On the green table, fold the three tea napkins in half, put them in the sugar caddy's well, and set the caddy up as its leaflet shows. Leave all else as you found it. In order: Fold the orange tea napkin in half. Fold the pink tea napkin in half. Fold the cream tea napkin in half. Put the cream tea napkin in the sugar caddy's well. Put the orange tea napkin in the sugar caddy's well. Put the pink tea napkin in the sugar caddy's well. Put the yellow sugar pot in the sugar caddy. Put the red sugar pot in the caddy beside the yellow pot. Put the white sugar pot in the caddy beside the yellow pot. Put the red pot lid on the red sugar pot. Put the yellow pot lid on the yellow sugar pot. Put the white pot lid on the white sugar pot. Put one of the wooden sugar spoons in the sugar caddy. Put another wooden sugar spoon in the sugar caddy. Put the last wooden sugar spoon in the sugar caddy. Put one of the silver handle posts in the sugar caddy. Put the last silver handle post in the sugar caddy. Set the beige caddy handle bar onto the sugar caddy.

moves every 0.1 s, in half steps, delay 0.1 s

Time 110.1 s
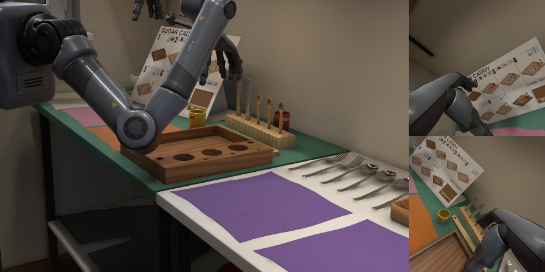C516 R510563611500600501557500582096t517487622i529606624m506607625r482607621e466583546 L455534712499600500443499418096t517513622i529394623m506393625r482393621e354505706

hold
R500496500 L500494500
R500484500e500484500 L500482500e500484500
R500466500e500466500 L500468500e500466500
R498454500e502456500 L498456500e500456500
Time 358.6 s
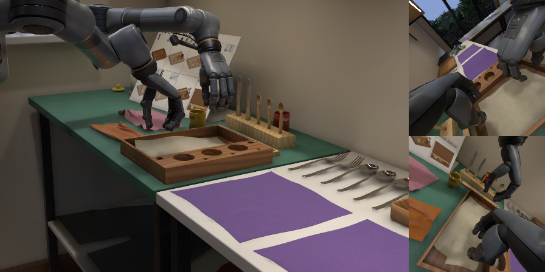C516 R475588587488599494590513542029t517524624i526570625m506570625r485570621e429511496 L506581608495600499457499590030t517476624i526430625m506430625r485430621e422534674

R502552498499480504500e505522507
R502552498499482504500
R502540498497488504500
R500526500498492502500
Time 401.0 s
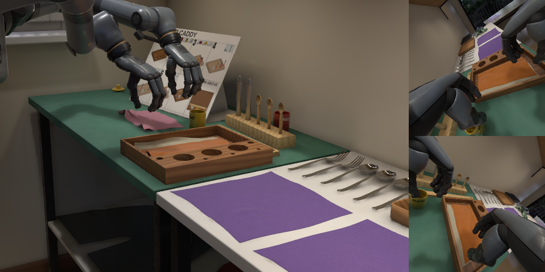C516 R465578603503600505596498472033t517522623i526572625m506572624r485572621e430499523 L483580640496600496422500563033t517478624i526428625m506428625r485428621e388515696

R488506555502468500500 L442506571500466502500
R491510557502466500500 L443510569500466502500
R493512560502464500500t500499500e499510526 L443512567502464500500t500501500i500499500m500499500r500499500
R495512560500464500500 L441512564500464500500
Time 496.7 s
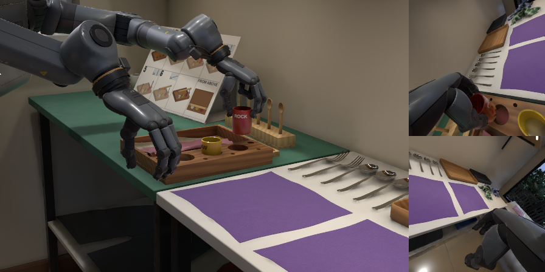C516 R480574472502600499589498454055t516511624i527582625m506583625r484583621e376502447 L524582583503600499403503522042t518483624i526425624m506425625r486457556e444539662

L495524495
L498510500
hold
hold
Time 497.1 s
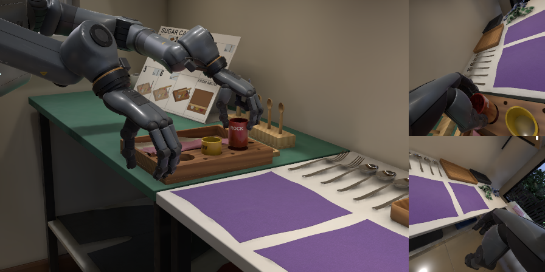C516 R480574472502600499589498454055t516511624i527582625m506583625r484583621e376502447 L523588580503600499403503524042t518483624i526425624m506425625r486457556e444542661

hold
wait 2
L502498502
hold
L500498500
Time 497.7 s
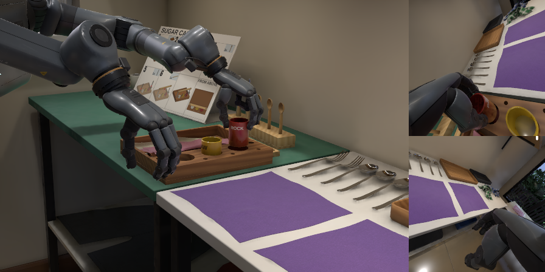C516 R480574472502600499589498454055t516511624i527582625m506583625r484583621e376502447 L523587581503600499403503524042t518483624i526425624m506425625r486457556e444542661

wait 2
L498500500t500478495
L498502500
L498506498502500502500
L498510498
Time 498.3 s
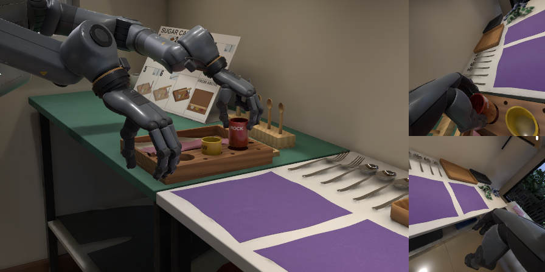C516 R480574472502600499589498454055t516511624i527582625m506583625r484583621e376502447 L523588580503600499403503524042t516483623i526425624m506425625r486457556e444542661

L500510498
L500510500
L498510500t503478496
L498512500e500500500
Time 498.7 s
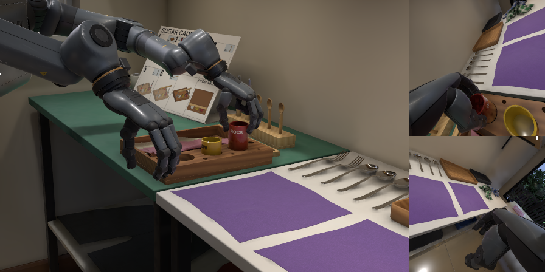C516 R480574472502600499589498454055t516511624i527582625m506583625r484583621e376502447 L523590580502600500403502524042t516483623i526425624m506424625r486457556e444542660

L500512500e502498498
L500510500
L500510500
L500510500
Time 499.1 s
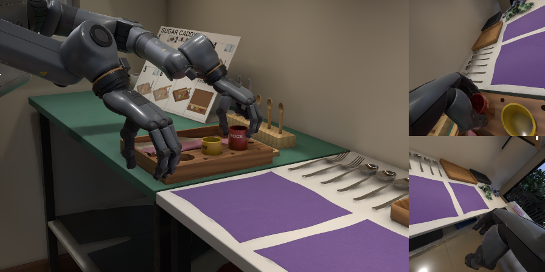C516 R480574472502600499589498454055t516511624i527582625m506583625r484583621e376502447 L523593580502600500403502524042t517483624i526425624m506425625r486457556e444543660

L500512502
L500512500
L500510500
L498510500
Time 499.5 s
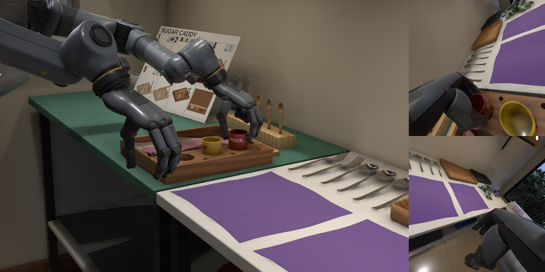C516 R480574472502600499589498454055t516511624i527582625m506583625r484583621e376502447 L523595580502600500403502524042t517483624i526425624m506425625r486457556e444544660

L498510500
L500510500
L500508500
L500508500
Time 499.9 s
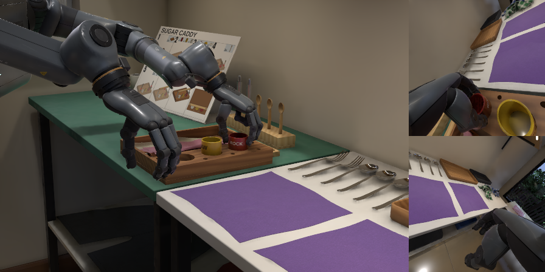C516 R480574472502600499589498454055t516511624i527582625m506583625r484583621e376502447 L523597580502600500403502524042t517483624i526425624m506425625r486457556e443545660

hold
L500500500
hold
hold
hold
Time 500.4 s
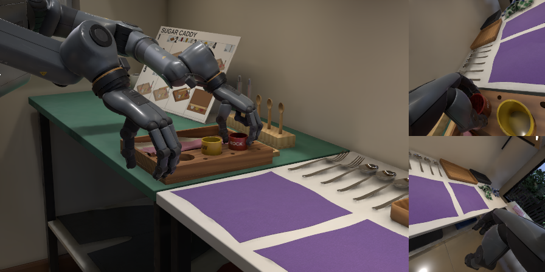C516 R480574472502600499589498454055t516511624i527582625m506583625r484583621e376502447 L523597580502600500403502524042t517483624i526425624m506425625r486457556e443545659

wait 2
Lt502485498i500507499m500507498
L500500502t500497500i500502500m500502500
Lt500501500i500499500m500499500
Lt500501500i500498500m500498500
Li500499500m500499500
Li500499500m500499500
Lt500503500i500498500m500498500
hold
Lt500504500i500496500m500496500r500500501
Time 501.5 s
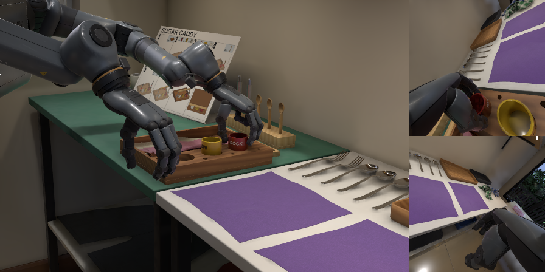C516 R480574472502600499589498454055t516511624i527582625m506583625r484583621e376502447 L523597580502600500403502524050t517487624i526421625m506421625r486457556e443545660

L500496500m500496500r500501505
R494498491500502500500 L500486500t500502500i500496500m500496500r500503506
R479496472500508500500 L500458500r500502507
R462494452500514500500 L495436503502500502500t500501500r500501505
R450492442500518500500 L490436512502496502500r500500504
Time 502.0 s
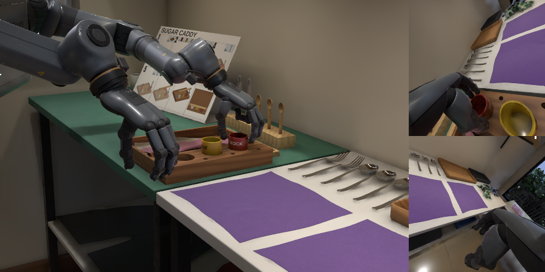C516 R478574470502600499588498452055t516511624i527582625m506583625r484583621e373503447 L523594580502600500403502524057t517490624i527417625m506417625r487460562e444544660

R444494437500518500500 L483452525501494504500
R443494437500518500500 L479468539501492508500
R440494438500518500500 L477480547502490511500r500500501
R442496441500518502500e432522518 L477484547502490509500
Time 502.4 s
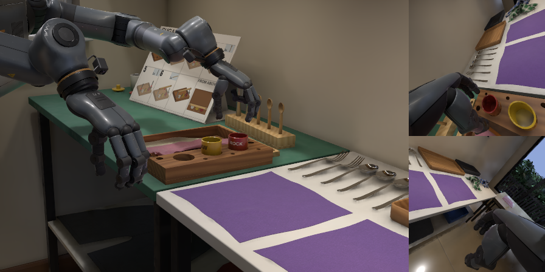C516 R466572456502600499580498441055t516511624i527582625m506583625r484583621e358507449 L520583585499600501402499520058t517490624i527417625m506416625r487460566e443539664

R447496446500516502500e444522518 L479484539501490508500e485480528
R463498461500512500500 L485488528501492506500
R478500476500508500500 L491492517501496504500
L497498508
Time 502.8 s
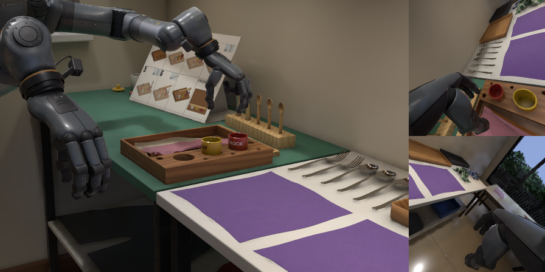C516 R455572445502600499573498432055t516511624i527582625m506583625r484583621e345511453 L515579594493600501401493513058t517491624i527417625m506416625r487460567e439535670

R498500498
hold
L500500500
R500498500 B500500502
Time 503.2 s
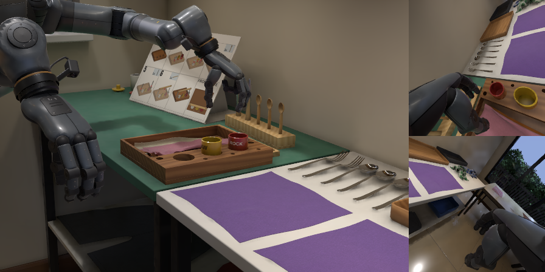C516 R454572443502600499572498431055t516511624i527582625m506583625r484583621e344511453 L514579595492600501401492512058t517491624i527417625m506416625r487460567e439535671

B500500513
B500500531
R504500503 L499500504 B500500550
B500500561
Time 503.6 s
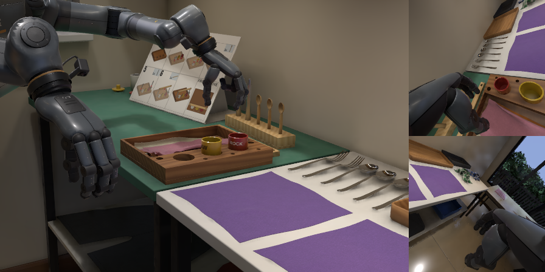C516 R461572448502600499576498435055t516511624i527582625m506583625r484583621e349511453 L513579603492600501401492507058t517491624i527417625m506416625r487460567e435535673

L499502506 B500500562
R500498502 L500500502 B500500556
B500500545
R498500498 B500500528
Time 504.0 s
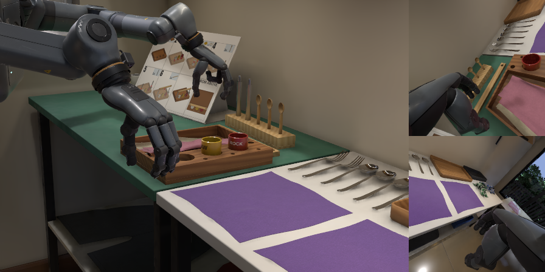C516 R482572470502600499586498449055t516511624i527582625m506583625r484583621e371511453 L505579632492600499401492489058t517491624i527417625m506416625r487460567e416535686

hold
R497502495 L501500496
hold
hold
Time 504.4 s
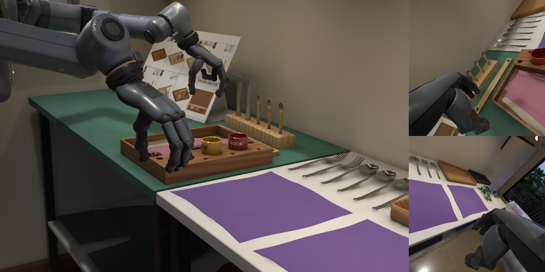C516 R484572473502600499588498452055t516511624i527582625m506583625r484583621e377511454 L503579636492600499401492486058t517491624i527417625m506416625r487460567e410535689

hold
hold
L492500513500496502500
L483500527500492502500
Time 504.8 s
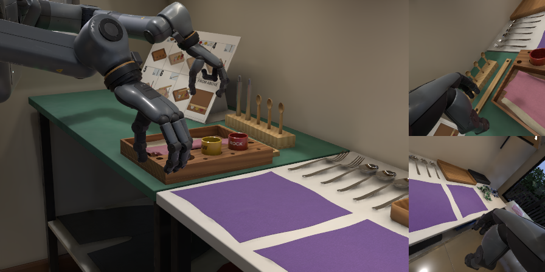C516 R484572473502600499588498452055t516511624i527582625m506583625r484583621e376511454 L503579636492600499401492486058t517491624i527417625m506416625r487460567e410535689

L468500553497486504500
L454500573497480506500
L446500586497476508500
L445500590498474510500
